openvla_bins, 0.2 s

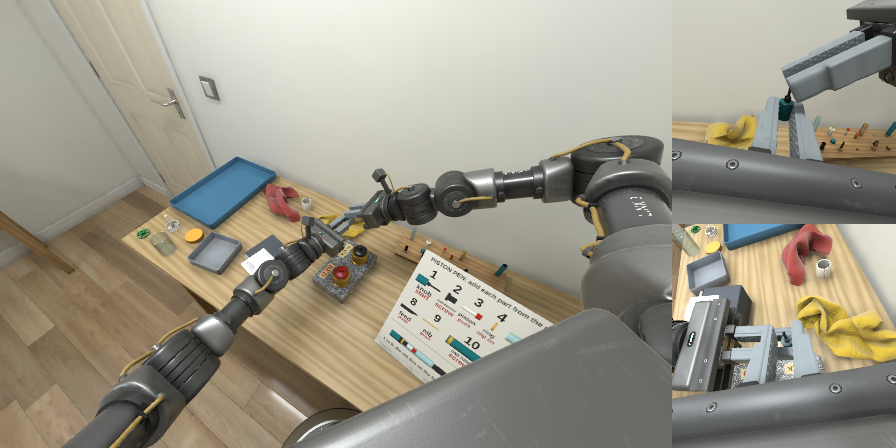R 43 -35 731, -67 4 74, 57 -61 55, 16. L 36 -13 758, 70 -53 48, 71 52 -47, 12. Base. Head -20 48. Camera 749, 0 -67 -74

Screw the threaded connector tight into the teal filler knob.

136 117 117 124 132 115 56 128 128 128 128 128 128 1 128 128 128 128 128
